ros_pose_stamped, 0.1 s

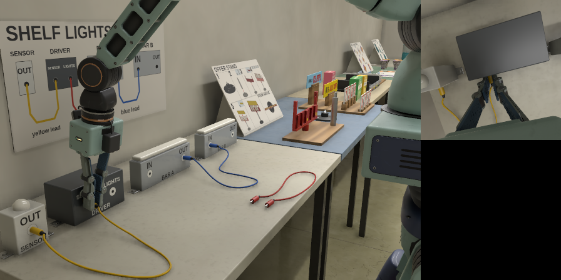R 640 200 836, 17 1 -99, 1 -100 0, 11. Base. Camera -6 778 1200, 50 -83 -27, -86 -52 0
pose: {position: {x: 0.6399, y: 0.2001, z: 0.8359}, orientation: {x: -0.996, y: -0.005, z: -0.084, w: 0.003}}
gripper: {position: 0.0110}
base: {forward: 0.0000, left: 0.0000, turn_left: 0.000}

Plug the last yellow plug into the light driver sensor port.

pose: {position: {x: 0.6389, y: 0.2018, z: 0.8359}, orientation: {x: -0.996, y: -0.006, z: -0.084, w: 0.004}}
gripper: {position: 0.0282}
base: {forward: 0.0002, left: 0.0000, turn_left: 0.000}
